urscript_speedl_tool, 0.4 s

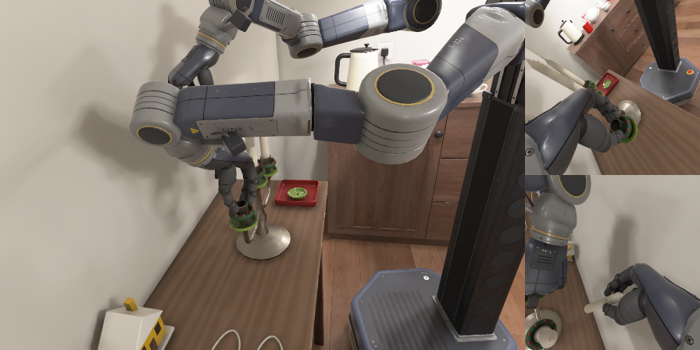R -153 184 611, 0 100 0, -89 0 -45, 11, tips 15 32 125, 24 58 125, 6 58 126, -10 41 61, -21 40 55. L -77 319 490, 0 100 0, -55 0 -84, 21, tips 16 -29 124, 24 -64 125, 6 -65 125, -10 -42 56, -22 -42 51. Base. Camera 1288, -5 48 88, 99 11 0

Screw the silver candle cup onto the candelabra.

speedl(in_tool([0.000, 0.000, 0.000, 0.00, 0.00, 0.00]), a=5) # right
rq_move(255) # right
set_thumb([0.000, 0.000, 0.000]) # right
set_index([0.000, 0.000, 0.000]) # right
set_middle([0.000, 0.000, 0.000]) # right
set_ring([0.000, 0.000, 0.000]) # right
set_little([0.000, 0.000, 0.000]) # right
speedl(in_tool([-0.001, -0.001, 0.004, 0.00, 0.01, -0.90]), a=5) # left
rq_move(183) # left
set_thumb([0.004, 0.021, 0.004]) # left
set_index([0.002, -0.017, 0.002]) # left
set_middle([0.000, -0.013, 0.003]) # left
set_ring([0.000, 0.000, 0.000]) # left
set_little([-0.001, 0.003, 0.000]) # left
set_base([0.000, 0.000, 0.000])
